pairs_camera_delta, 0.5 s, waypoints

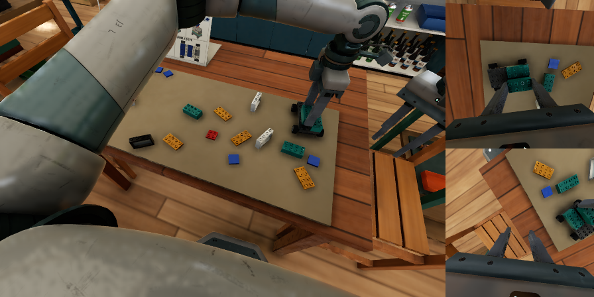R 424 -13 486, 0 55 84, -49 -73 48, 50. L 260 -107 577, 0 54 84, -17 83 -53, 62. Base. Camera 515, 0 -55 -84

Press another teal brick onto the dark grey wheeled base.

L: position x=+0 y=+9 z=+15 grip=-10 | base forward=+0 left=+0 turn_left=+0.0
